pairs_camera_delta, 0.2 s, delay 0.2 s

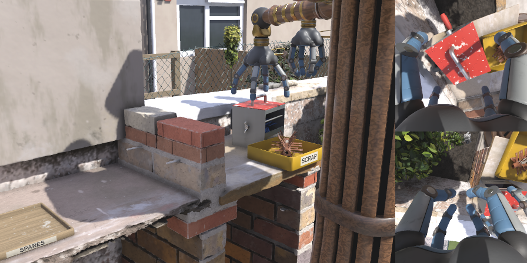R 448 -246 1739, 1 97 25, -99 4 -11, 42, tips 0 -31 179, 31 0 179, 0 31 179, -31 0 179. L 246 -157 1666, 1 97 25, 93 9 -36, 192, tips 0 106 179, 106 0 179, 0 -106 179, -106 0 179. Base. Camera 488, -1 -97 -25

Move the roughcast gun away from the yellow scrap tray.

R: position x=+0 y=+0 z=+0 thumb thumb_x=+0 thumb_y=+0 thumb_z=+0 index index_x=+0 index_y=+0 index_z=+0 middle middle_x=+0 middle_y=+1 middle_z=+0 ring ring_x=+0 ring_y=+0 ring_z=+0 | L: position x=-1 y=+47 z=+12 rotation rx=+0.4 ry=-0.4 rz=-0.6 grip=-1 thumb thumb_x=+0 thumb_y=+0 thumb_z=+0 index index_x=+0 index_y=+0 index_z=+0 middle middle_x=+0 middle_y=+0 middle_z=+0 ring ring_x=+0 ring_y=+0 ring_z=+0 | base forward=+0 left=+0 turn_left=+0.0
